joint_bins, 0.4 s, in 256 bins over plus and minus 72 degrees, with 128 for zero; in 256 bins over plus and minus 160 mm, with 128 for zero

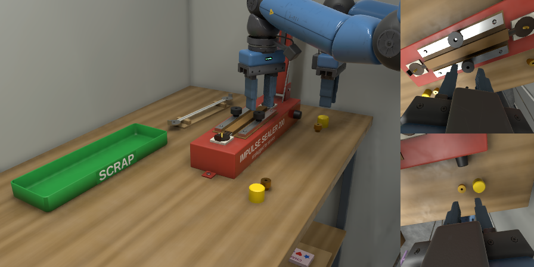R joints -15 -5 107 0 -102 14, 392 -134 87, 0 0 -100, 2 -100 0, 30. L joints -22 15 88 0 -103 -10, 497 51 116, 0 1 -100, -52 -85 -1, 37. Torso joints 801. Camera 122 881 428, 50 -77 -40, -84 -54 -1

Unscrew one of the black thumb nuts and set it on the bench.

128 128 128 128 128 128 82 128 129 122 129 133 43 101 128
